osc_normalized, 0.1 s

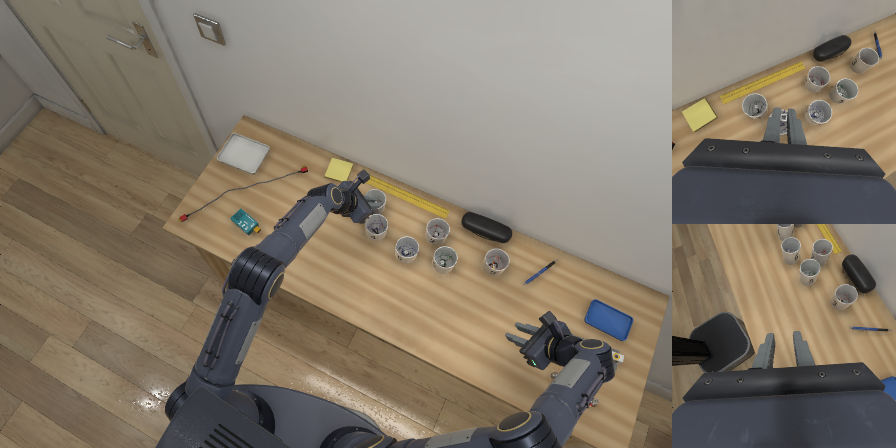R 451 -441 242, 31 53 -79, 87 -50 0, 26. L 710 -16 211, 47 -45 -76, -68 -73 0, 9. Camera 60 -153 1502, 39 15 -91, 29 -96 -4

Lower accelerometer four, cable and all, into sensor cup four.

[0.000, 0.000, 0.000, 0.000, 0.000, 0.000, 0.53, 0.006, -0.007, -0.091, 0.027, 0.044, 0.019, 0.89]
